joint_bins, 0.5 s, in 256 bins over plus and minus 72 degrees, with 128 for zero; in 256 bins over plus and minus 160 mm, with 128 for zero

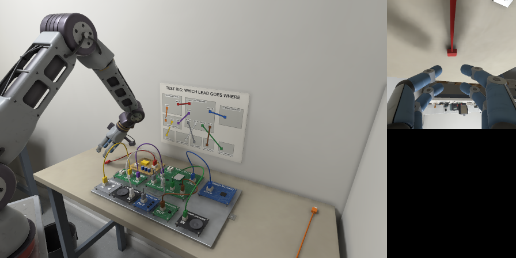R joints -30 40 105 46 56 134, 671 385 70, -42 45 -79, -74 -67 1, 31, tips 18 -23 147, 18 24 147, -18 23 147, -18 -23 147. Torso joints 369. Base. Camera 435 -581 531, 57 74 -35, 80 -60 3

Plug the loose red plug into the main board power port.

124 131 131 127 116 128 63 128 128 128 128 128 128 128 128 128 128 128 128 128 128 128 128
